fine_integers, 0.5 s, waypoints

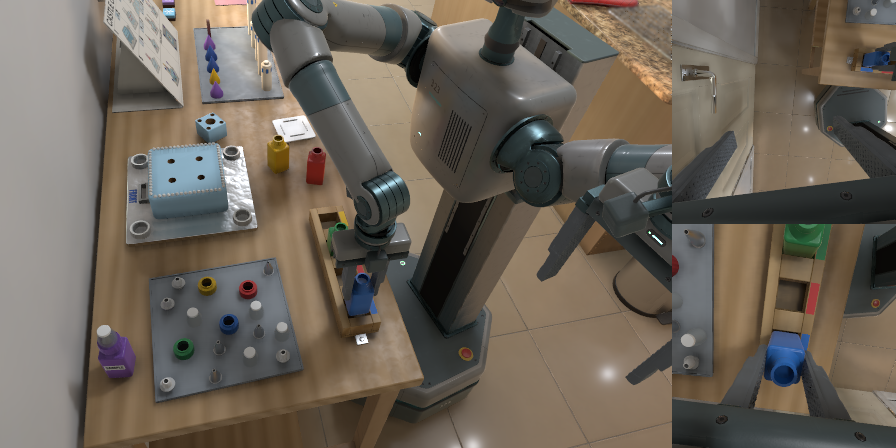R 418 203 952, 0 -1 -100, -97 22 0, 43. L 348 523 1304, 0 0 -100, 0 -100 0, 128. Base. Camera 768 632 1767, -35 -55 -75, -89 45 9
41787,20299,95165,19544,-24528,46,4317,34848,52327,130409,31397,21,-30,12800,0,0,0

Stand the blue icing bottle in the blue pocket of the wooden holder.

41730,20306,91855,19565,-24558,38,3898,34798,52309,130428,31405,19,-6,12800,-1,-3,1
